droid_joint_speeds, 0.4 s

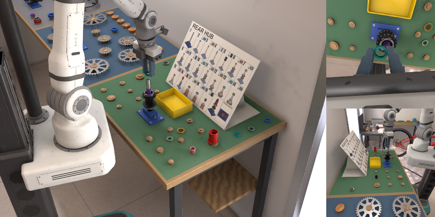R joints -34 8 130 0 41 3, 365 206 203, 0 1 -100, 52 -86 0, 26. Torso joints 536. Camera 106 -1068 1023, 19 77 -61, 97 -26 -3

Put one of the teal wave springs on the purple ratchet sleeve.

[0.07, 0.06, 0.16, -0.01, -0.20, -0.10, 0.81, 0.000]
